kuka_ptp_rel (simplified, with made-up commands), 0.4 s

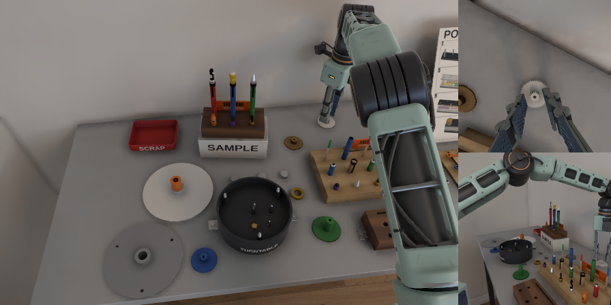R joints 36 56 -28 56 24 73 -60, 465 -486 41, 0 0 -100, 2 -100 0, 30. Torso joints 242. Base. Camera 183 225 695, 45 -47 -76, -73 -68 -2

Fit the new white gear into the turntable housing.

PTP_REL {A1 -0.02, A2 0.69, A3 0.30, A4 0.53, A5 0.11, A6 -1.20, A7 -0.05}
